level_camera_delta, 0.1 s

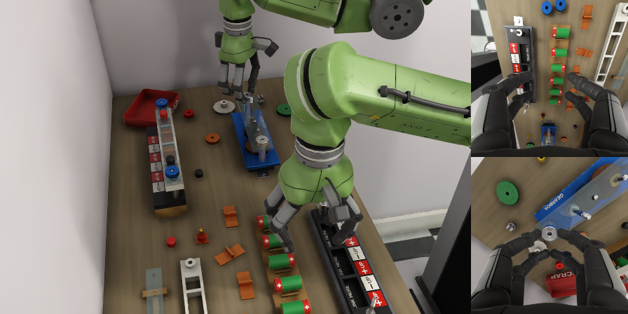R -9 592 903, 0 100 -1, -45 -1 -89, 22, tips 19 -19 146, 18 19 147, -18 8 143, -18 -7 143. L 91 533 441, 1 100 0, -98 1 -18, 56, tips 18 36 147, 18 -36 147, -18 -36 147, -18 36 147. Base. Camera 683, -2 66 75, 100 3 0

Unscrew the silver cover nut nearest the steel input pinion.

R505501507501554500505t500496500i500503500m500503500r500497500 L500500500500500500501t500501500i500499500m500499500r500501500 B500500500
